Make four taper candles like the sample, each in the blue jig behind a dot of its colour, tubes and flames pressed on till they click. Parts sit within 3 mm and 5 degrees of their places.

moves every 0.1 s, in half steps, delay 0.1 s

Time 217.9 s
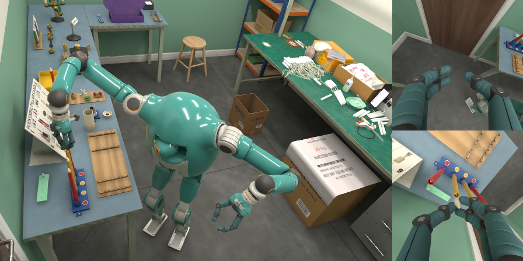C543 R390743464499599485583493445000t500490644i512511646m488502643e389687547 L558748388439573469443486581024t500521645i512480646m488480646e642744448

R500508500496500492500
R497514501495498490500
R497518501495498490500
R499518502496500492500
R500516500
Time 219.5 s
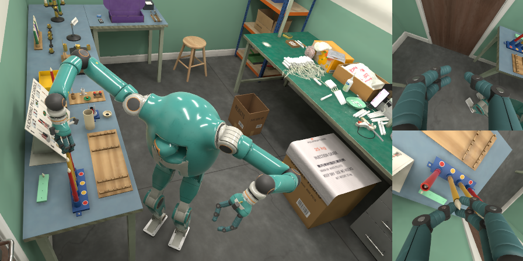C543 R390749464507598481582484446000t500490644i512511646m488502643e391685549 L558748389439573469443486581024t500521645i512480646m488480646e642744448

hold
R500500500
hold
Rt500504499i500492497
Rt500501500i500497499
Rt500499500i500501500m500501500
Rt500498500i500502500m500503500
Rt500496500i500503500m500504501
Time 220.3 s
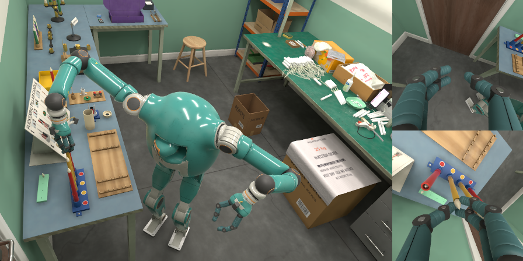C543 R390749464507598481582484446001t500489645i512511646m488502643e391686549 L558748389439573469443486581024t500521645i512480646m488480646e642744448

Rt500496500i500504500m500505501
Rt500492500i500507500m500512502
Rt500494500i500505500m500513502
hold
Rm500506501
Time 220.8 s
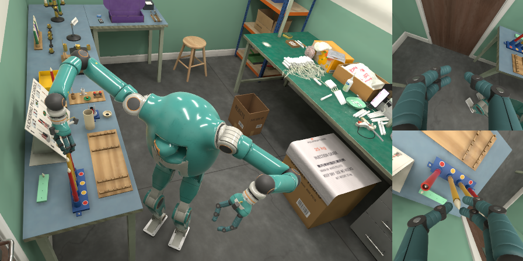C543 R390749464507598481582484446017t500481645i512518646m488513645e391686549 L558748388439573469443486581024t500521645i512480646m488480646e642744448

Rm500503501
R500492500i500501500
R500480500
R496460500498502499500m500501500
R486450503498504499500
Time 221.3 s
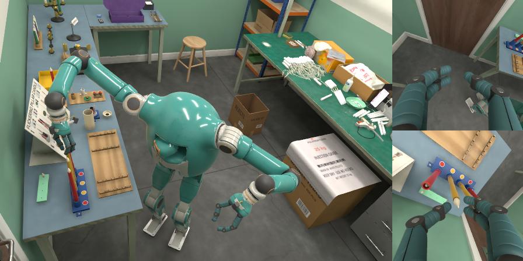C543 R390747464507598481582484445022t500480645i512519646m488519647e391686549 L558748388439573469443486581024t500521645i512480646m488480646e642744448

R456470509496512500500
R427502512495520502500
R420538513497526503500
R427566513499526504500
R438582513501526503500
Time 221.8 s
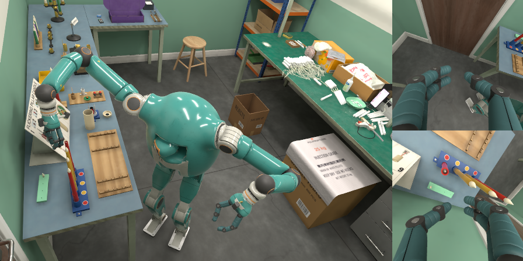C543 R377744466503597477574483435023t500480645i512520646m488519647e393683552 L558748389439573469443486581024t500521645i512480646m488480646e642744448

R445588511503524503500
R449590511503524503500
R451592512503524503500
R451592512505524504500
R452590510505522504500
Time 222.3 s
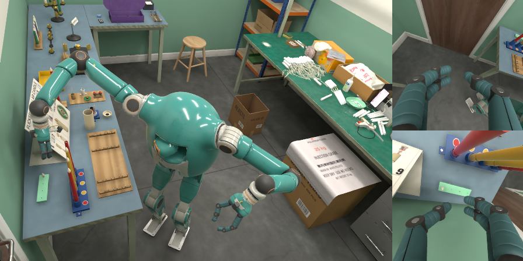C543 R362767470496598480558486420023t500480645i512520646m488519647e390687548 L558748388439573469443486581024t500521645i512480646m488480646e642744448

R454590509503522503500
R457588507503520503500
R470578506504514501500
R483564505502508501500
R493544502
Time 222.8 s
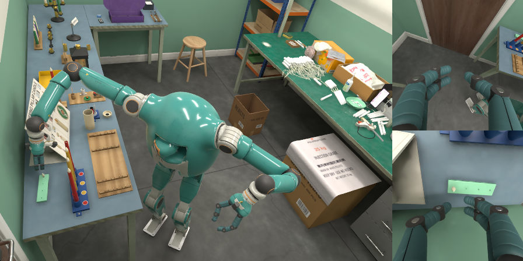C543 R351791472491598485543490410023t500480645i512520646m488519647e383700542 L557748388439573469443486581024t500521645i512480646m488480646e642744448

R498528499499502502500
R500512500
R502504501
hold
R500500500
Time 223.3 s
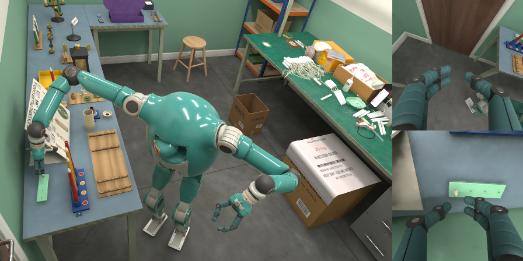C543 R350798473490598485541491409023t500480645i512520646m488519647e381704541 L558748388439573469443486581024t500521645i512480646m488480646e642744448

hold
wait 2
R500506500
R500514500502500501500
R499526502
R497534501
